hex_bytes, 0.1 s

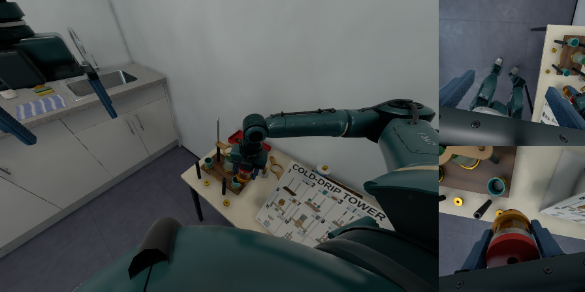R 92 449 306, -1 100 0, 96 1 -28, 58. L -258 152 212, 0 100 0, 79 0 61, 110. Base. Head -18 45. Camera 666, 0 71 71, 100 0 0

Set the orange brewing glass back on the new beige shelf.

87576E7DF7FF7FF85F840800800800800800800000800800800800800
